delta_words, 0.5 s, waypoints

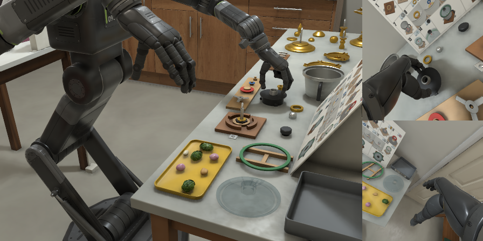R -43 264 694, 0 100 0, 90 0 -44, 96, tips 15 -12 123, 21 106 124, 4 106 125, -13 107 122, -28 104 102. L 311 529 1272, -1 100 0, -86 -1 51, 57, tips 15 -12 124, 24 -85 126, 6 -82 126, -10 -40 66, -22 -39 60. Base. Camera 584, -1 46 89, 100 3 0

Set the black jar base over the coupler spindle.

L right 1 down 8 tipaway 0 close 15t500493500i500508500m500511500r500500500l500500500 B500500500
